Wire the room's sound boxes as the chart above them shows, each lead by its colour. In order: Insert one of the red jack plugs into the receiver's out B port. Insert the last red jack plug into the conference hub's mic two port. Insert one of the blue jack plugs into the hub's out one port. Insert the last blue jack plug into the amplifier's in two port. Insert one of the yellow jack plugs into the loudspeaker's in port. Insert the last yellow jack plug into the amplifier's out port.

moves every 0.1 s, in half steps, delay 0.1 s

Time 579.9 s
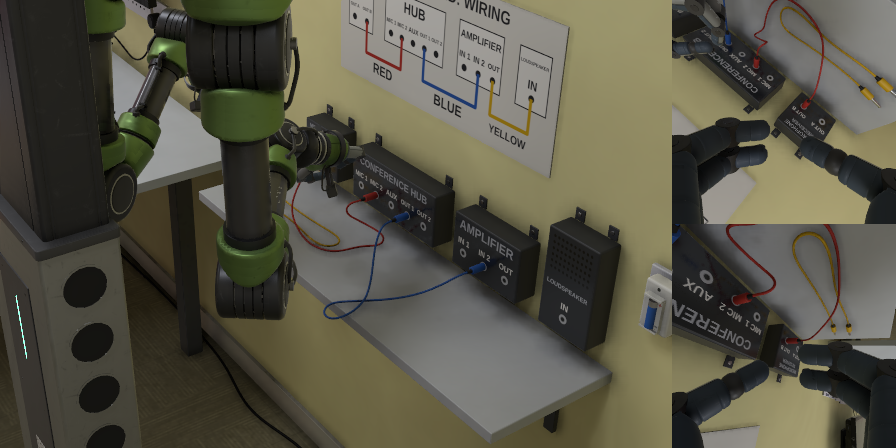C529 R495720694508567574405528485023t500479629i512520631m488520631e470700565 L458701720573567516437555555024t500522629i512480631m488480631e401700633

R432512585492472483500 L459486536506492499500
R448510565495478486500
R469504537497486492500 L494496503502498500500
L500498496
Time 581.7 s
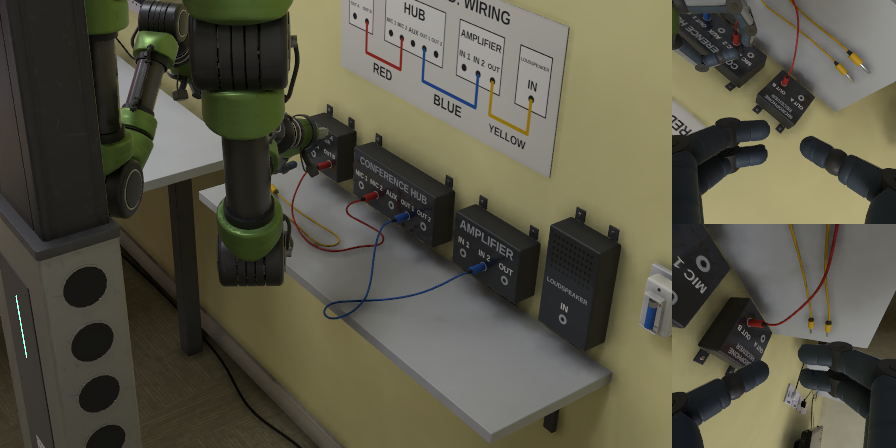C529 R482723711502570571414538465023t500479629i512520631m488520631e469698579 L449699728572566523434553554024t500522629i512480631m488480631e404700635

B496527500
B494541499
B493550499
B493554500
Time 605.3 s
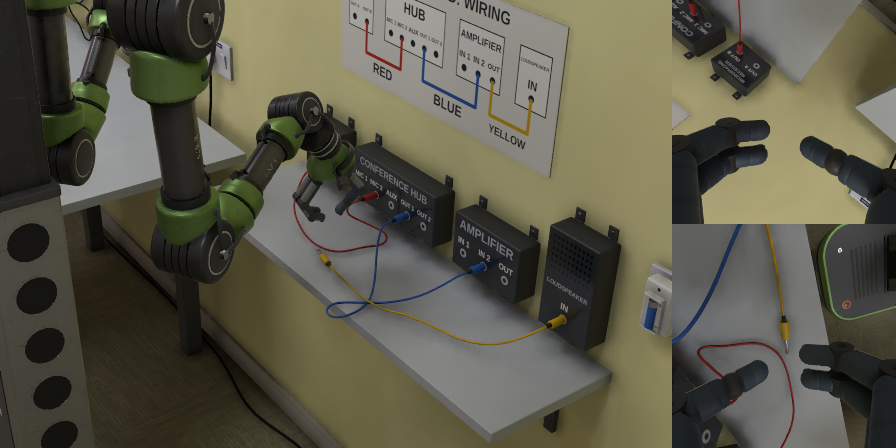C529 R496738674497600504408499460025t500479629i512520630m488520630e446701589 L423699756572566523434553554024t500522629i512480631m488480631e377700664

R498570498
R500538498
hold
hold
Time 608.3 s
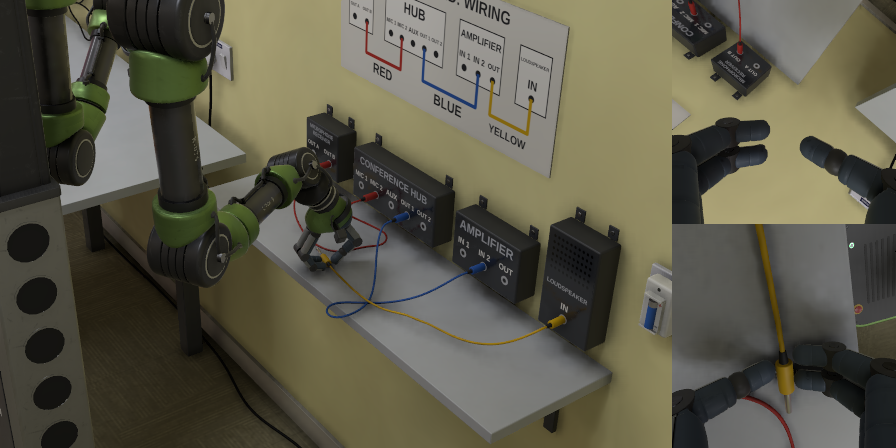C529 R496763674498600505408500461012t500485629i512515630m488514631e445701586 L423699756572566523434553554024t500522629i512480631m488480631e377700664

Rt500499501i500495500m500501500
Rm500501500
Rt500504498i500497499m500495498
R500502498t500515491i500491494m500487493
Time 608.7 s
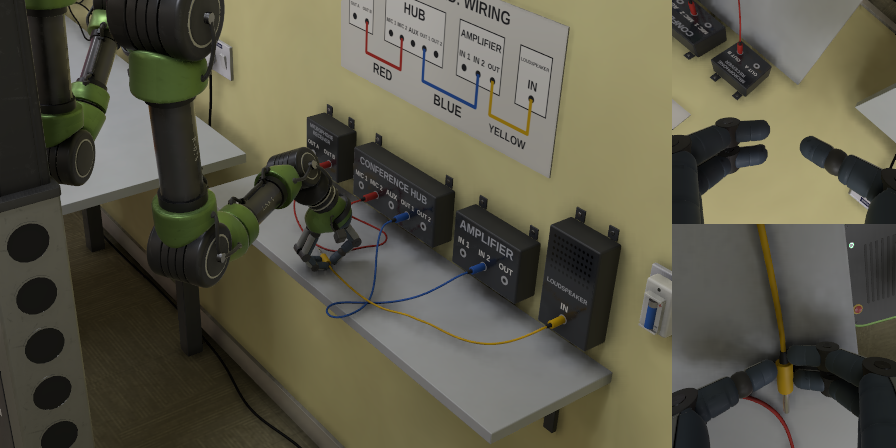C529 R496763674498600505408500461009t500486629i512511631m488514631e445701587 L423699756572566523434553554024t500522629i512480631m488480631e377700664

Rt500522482i500484489m500481488
R500500498t500523480i500482487m500479486
R500492498t500521482m500479487
R500482498t500520485
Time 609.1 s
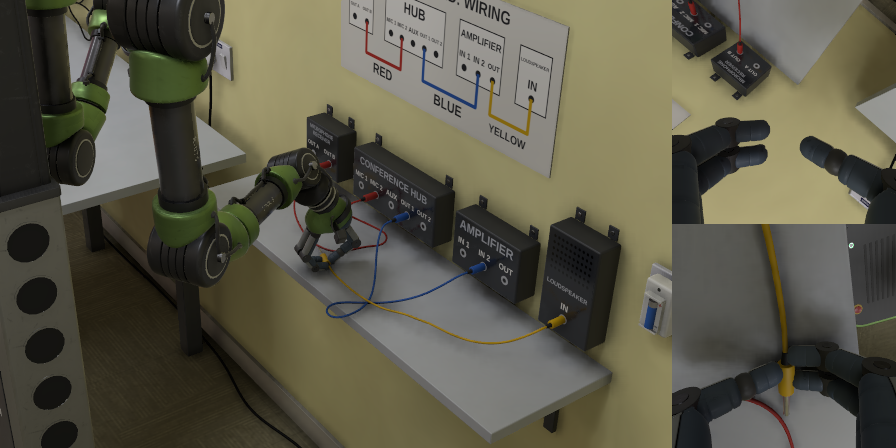C529 R496763674498600505408500461004t500491625i512510630m488512630e445701587 L423699756572566523434553554024t500522629i512480631m488480631e377700664

R498470498t500518487
R498460498
R498452498
R500446498
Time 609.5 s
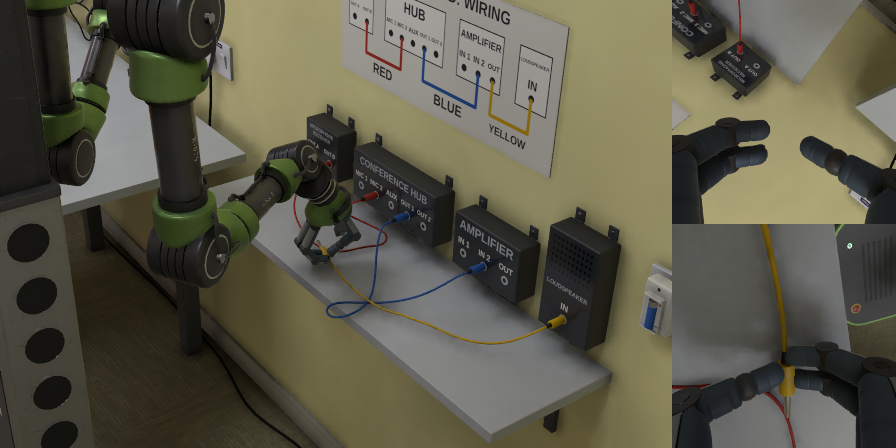C529 R496758674498600505408500461003t500492624i512510629m488513631e444701586 L423699756572566523434553554024t500522629i512480631m488480631e377700664

R500450498
R500458498
R500472498
hold
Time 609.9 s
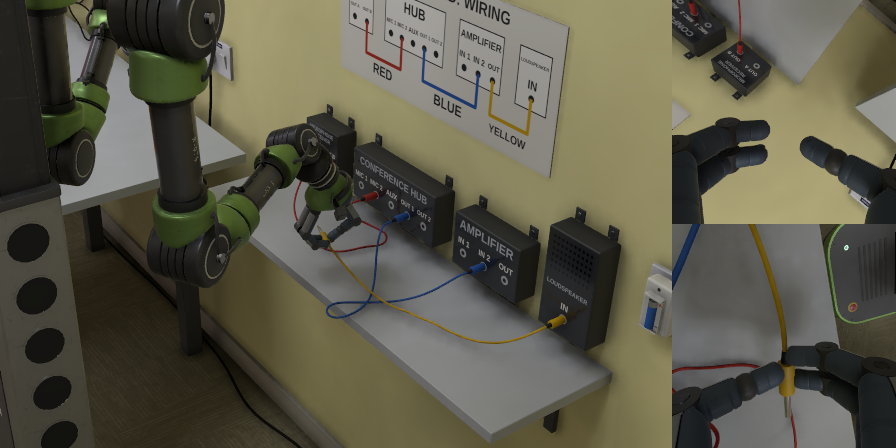C529 R496750674498600505408500461003t500492624i512510629m488513631e444701586 L423699756572566523434553554024t500522629i512480631m488480631e377700664

hold
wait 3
R500498498
R507484489500504502500
R518468480500510504500
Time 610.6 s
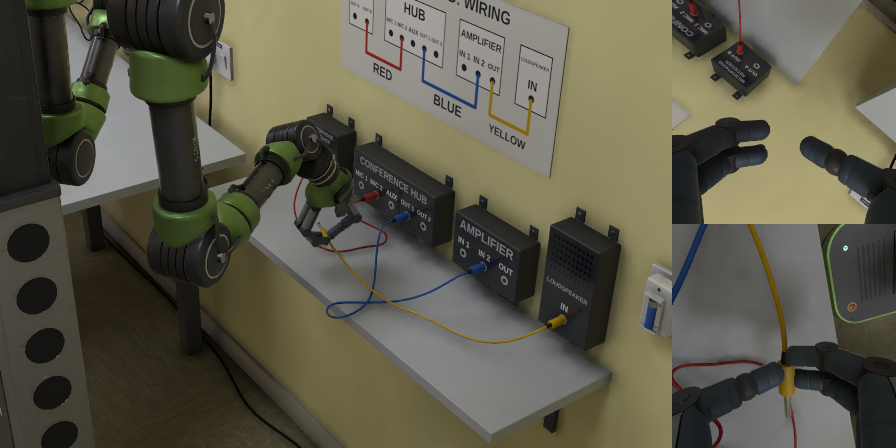C529 R496749674498600505408500461003t500492624i512510629m488513631e445701586 L423699756572566523434553554024t500522629i512480631m488480631e377700664

R531448469503522510500
R540436458503532514500
R546432452504540518500
R551436447502542520500
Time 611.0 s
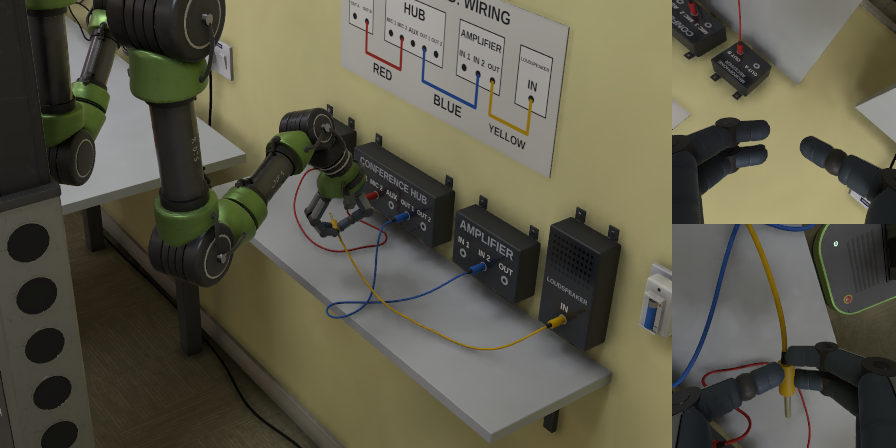C529 R501740669493600507404495474003t500492624i512510629m488513631e445701587 L423699756572566523434553554024t500522629i512480631m488480631e377700664

R557446441502542520500
R562460436502542520500
R566476432502542518500
R568490429502542518500
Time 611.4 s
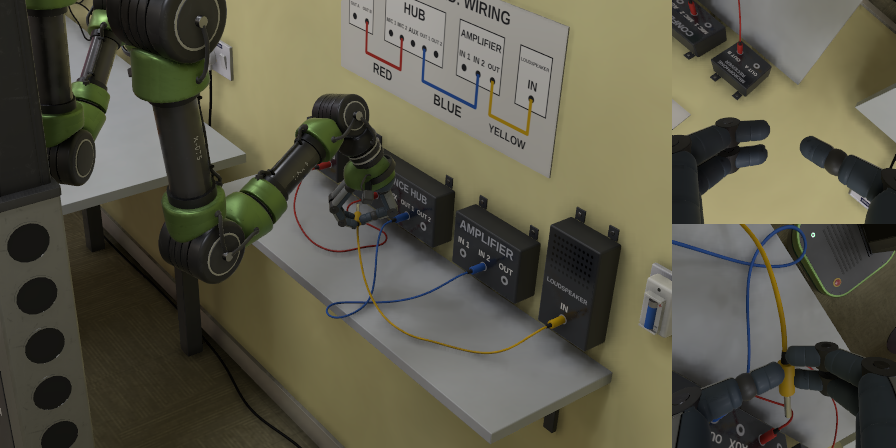C529 R511732659483598512401483498003t500492624i512510629m488513631e449700590 L423699756572566523434553554024t500522629i512480631m488480631e377700664

R568498427502542520500
R570502429504544520500
R570504427504544520500
R570504427504544518500
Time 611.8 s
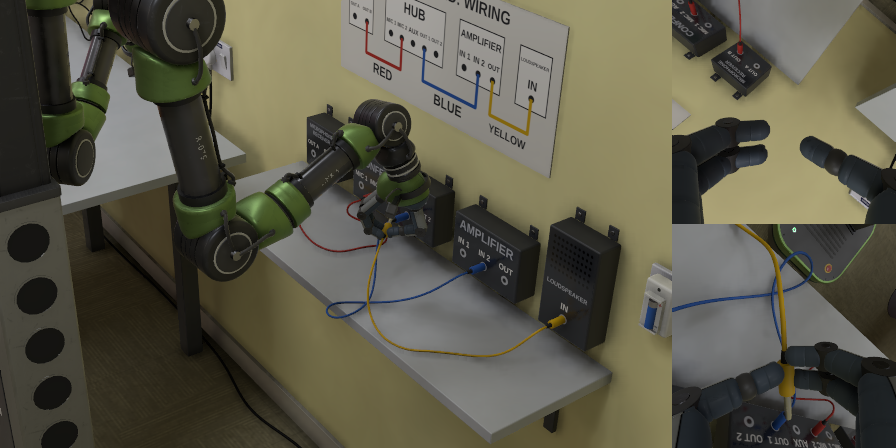C529 R523731647475595519407471523003t500491625i512510629m488513631e454700592 L423699756572566523434553554024t500522629i512480631m488480631e377700664

R568504427502542518500
R568504429502542518500
R568504427502542518500
R568504427502542518500
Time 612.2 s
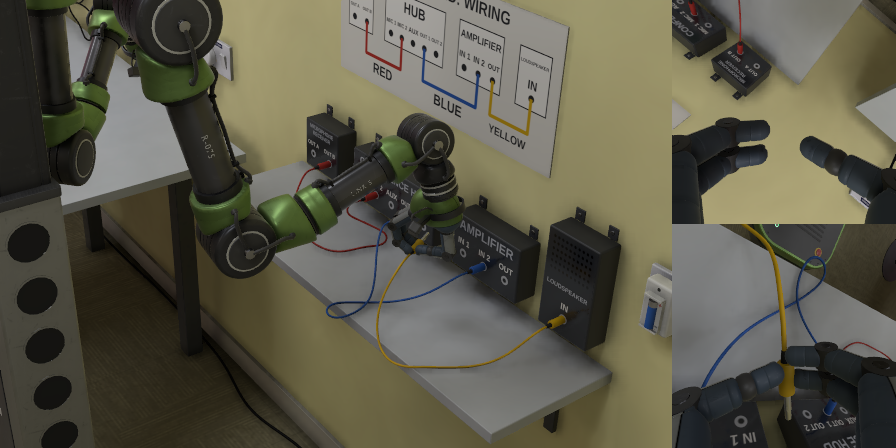C529 R534732637471592526417462542003t500491625i512510629m488513631e461699592 L423699756572566523434553554024t500522629i512480631m488480631e377700664

R570506429502542520500
R570512433502542520500
R575530447501536516500
R577548465501528512500
